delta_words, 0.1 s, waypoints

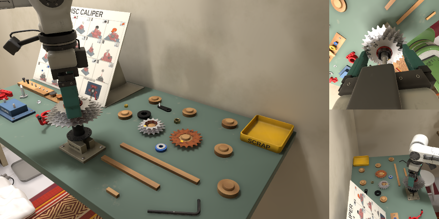R -210 264 526, 0 100 1, 33 0 -94, 92. Base. Camera 395, -1 48 88, 100 2 0

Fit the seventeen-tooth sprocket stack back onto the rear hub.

R right 1 up 51 cw 1 close 5 B500500500
